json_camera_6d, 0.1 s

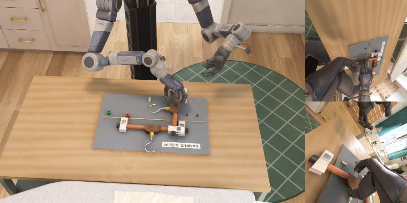R 106 -8 1595, 1 88 48, 95 14 -28, 58, tips 15 10 125, 24 83 125, 6 83 125, -10 40 66, -21 39 60. L 244 -151 1540, -88 38 -28, -9 -71 -70, 40, tips 15 -19 124, 24 -75 126, 7 -75 125, -10 -40 66, -21 -39 60. Base. Camera 1266, 0 -65 -76
{"right": {"position": [0.106, -0.008, 1.595], "rotation": [0.315, -0.459, 0.831, 0.949, 0.142, -0.282], "gripper": 0.058, "thumb": [0.015, 0.010, 0.125], "index": [0.024, 0.083, 0.125], "middle": [0.006, 0.083, 0.125], "ring": [-0.010, 0.040, 0.066], "little": [-0.021, 0.039, 0.060]}, "left": {"position": [0.244, -0.151, 1.540], "rotation": [0.469, 0.588, -0.659, -0.087, -0.712, -0.697], "gripper": 0.040, "thumb": [0.015, -0.019, 0.124], "index": [0.024, -0.075, 0.126], "middle": [0.007, -0.075, 0.125], "ring": [-0.010, -0.040, 0.066], "little": [-0.021, -0.039, 0.060]}, "base": [0.000, 0.000, 0.000]}

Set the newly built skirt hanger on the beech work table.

{"right": {"position": [0.105, 0.005, 1.602], "rotation": [0.309, -0.469, 0.828, 0.951, 0.137, -0.277], "gripper": 0.058, "thumb": [0.015, 0.010, 0.125], "index": [0.024, 0.083, 0.125], "middle": [0.006, 0.083, 0.125], "ring": [-0.010, 0.040, 0.066], "little": [-0.021, 0.039, 0.060]}, "left": {"position": [0.244, -0.151, 1.540], "rotation": [0.469, 0.588, -0.659, -0.087, -0.712, -0.697], "gripper": 0.040, "thumb": [0.015, -0.018, 0.124], "index": [0.024, -0.075, 0.126], "middle": [0.007, -0.075, 0.125], "ring": [-0.010, -0.040, 0.066], "little": [-0.021, -0.039, 0.060]}, "base": [0.000, 0.000, 0.000]}
